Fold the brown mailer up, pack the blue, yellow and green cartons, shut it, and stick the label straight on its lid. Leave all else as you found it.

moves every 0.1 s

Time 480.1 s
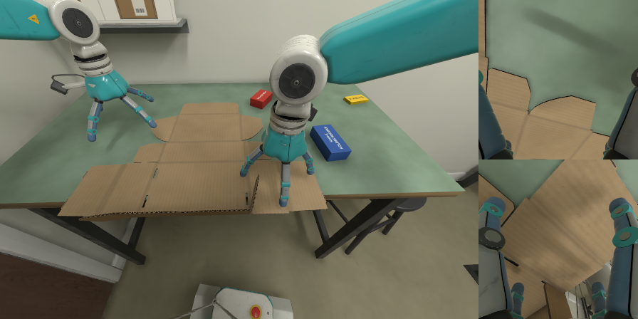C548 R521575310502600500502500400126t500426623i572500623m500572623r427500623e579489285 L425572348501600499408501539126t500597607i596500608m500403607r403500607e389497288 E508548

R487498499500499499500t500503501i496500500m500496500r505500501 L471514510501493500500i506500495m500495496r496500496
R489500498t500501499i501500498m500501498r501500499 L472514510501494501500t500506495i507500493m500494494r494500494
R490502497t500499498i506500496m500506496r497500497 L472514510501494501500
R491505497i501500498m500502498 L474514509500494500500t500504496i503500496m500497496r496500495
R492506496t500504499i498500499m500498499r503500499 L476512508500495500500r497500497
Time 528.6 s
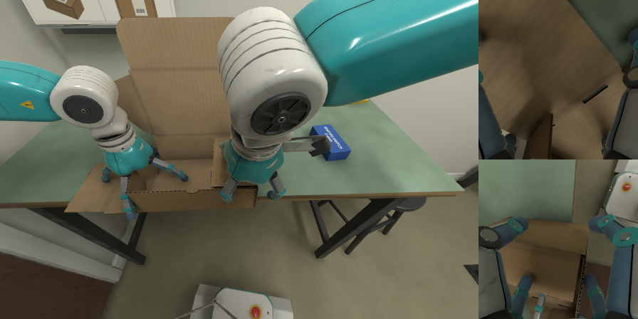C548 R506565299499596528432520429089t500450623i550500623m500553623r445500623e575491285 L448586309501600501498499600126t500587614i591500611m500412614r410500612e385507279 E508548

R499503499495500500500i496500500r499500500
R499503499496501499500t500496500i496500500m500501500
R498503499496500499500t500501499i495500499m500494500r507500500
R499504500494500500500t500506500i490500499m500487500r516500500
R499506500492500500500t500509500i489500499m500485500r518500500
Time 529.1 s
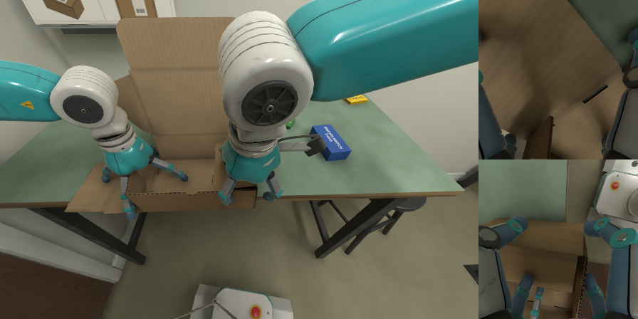C548 R505567298499598520432514428085t500451623i543500623m500550623r448500623e574492285 L448586309501600501498499600126t500587614i591500611m500412614r410500612e385507279 E508548

R499508500490500499500t500511499i486500498m500482498r521500498
R499511500489500499500t500504499i494500499m500491499r512500499
R500512500489500499500t500504500i494500499m500490499r512500499
R501510500491501499500t500497501i502500501m500500501r502500501
R502506500t500496501i505500501m500504501r498500501
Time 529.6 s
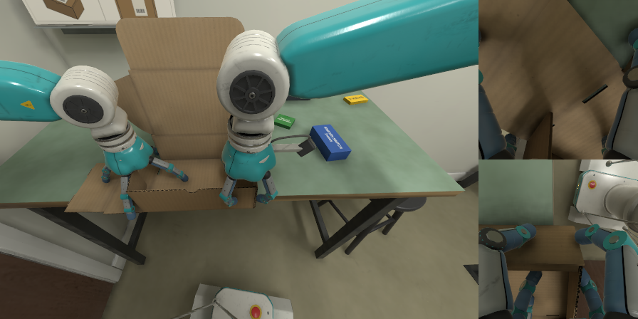C548 R505572297500600501432501427063t500460623i532500622m500537622r463500622e572495284 L448586309501600501498499600126t500587614i591500611m500412614r410500612e385507279 E508548

R502503500498500499500t500496500
R503501500
hold
R503500500
R503500500
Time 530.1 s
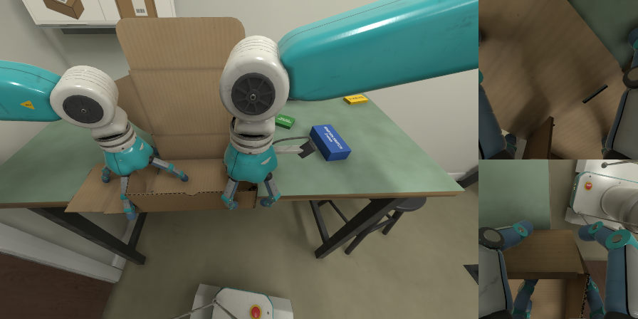C548 R506573297500600500432500427072t500456623i537500623m500541623r458500623e572496283 L448586309501600501498499600126t500587614i591500611m500412614r410500612e385507279 E508548

R502500500
R502500500
R503500500
hold
R502499500
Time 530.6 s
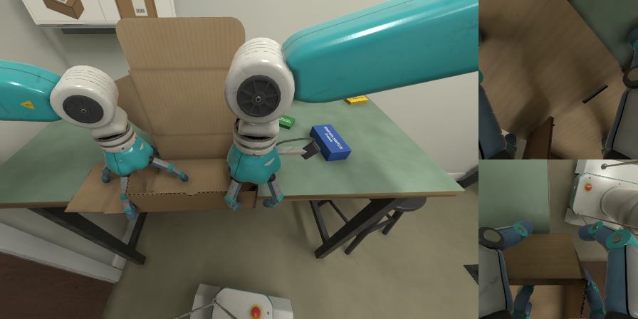C548 R507573296501600500432500427072t500456623i537500623m500541623r457500623e573496283 L448586309501600501498499600126t500587614i591500611m500412614r410500612e385507279 E508548

R502499500
R503500500
hold
Rt500508499i492500499m500492499r511500498
hold
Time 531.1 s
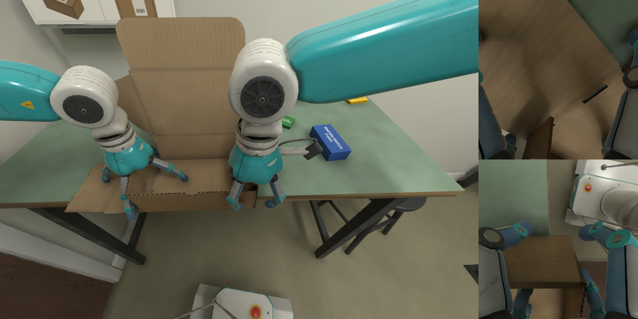C548 R508573296501600500432500427070t500457623i537500623m500540623r457500623e574496283 L448586309501600501498499600126t500587614i591500611m500412614r410500612e385507279 E508548

R501499500t500507499i492500499r512500498
Rt500506500i493500499m500493499r512500499
Rt500506499i493500498m500491498r513500498
Rt500507499i492500498m500489498r514500498
Rt500508499i491500498m500487497r514500497
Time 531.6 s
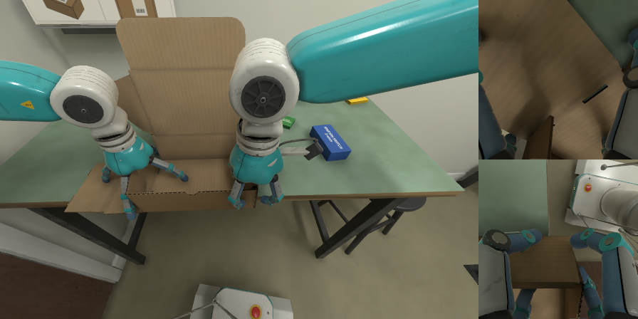C548 R508573296501600500432500427051t500468622i525500620m500533622r467500622e574496283 L448586309501600501498499600126t500587614i591500611m500412614r410500612e385507279 E508548

Rt500507499i491500499m500487497r514500497
Rt500508499i491500498m500486496r515500496
Rt500508498i491500497m500485495r517500495
Rm500486496
Rt500503499
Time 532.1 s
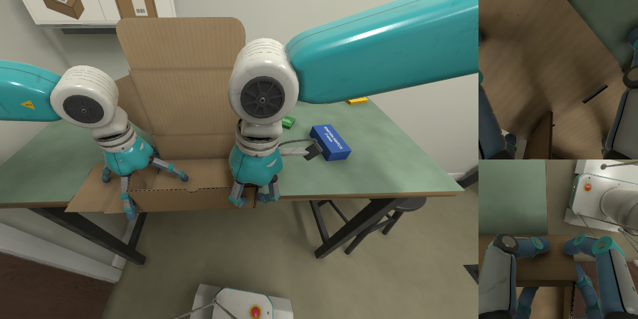C548 R507573296500600500432500426033t500480620i517500619m500526621r473500622e574496283 L448586309501600501498499600126t500587614i591500611m500412614r410500612e385507279 E508548

Ri494500498
R502500502500501500500
hold
hold
Rt500502499i491500496m500484494r518500493 L499509496
R503500502t500507497i485500492m500478490r525500489 L499511496
